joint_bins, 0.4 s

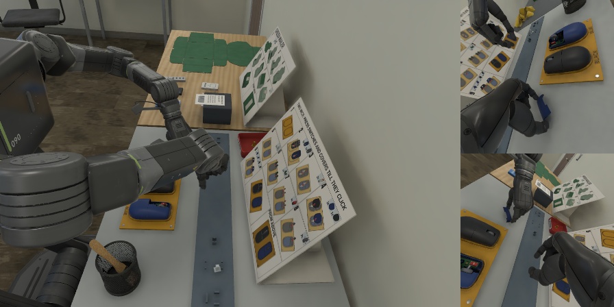R joints 112 23 -121 87 132 -35 -38, 512 -5 903, 0 1 -100, 21 98 1, 11, tips 15 28 124, 15 65 125, 6 44 75, -10 40 66, -21 39 60. L joints 46 58 -53 119 69 -59 -4, 414 177 816, -1 1 -100, -57 82 2, 33, tips 15 -13 125, 15 -79 125, 6 -44 69, -10 -41 61, -22 -40 56. Torso joints 249. Base. Camera 525 -576 1493, 6 76 -65, 100 -2 7

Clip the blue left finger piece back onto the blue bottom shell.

127 128 128 128 128 128 128 30 128 128 128 128 128 128 128 128 128 128 128 128 128 128 128 127 117 125 137 79 113 200 76 129 129 128 128 127 128 128 128 130 128 128 129 128 128 128 129 128 128 128
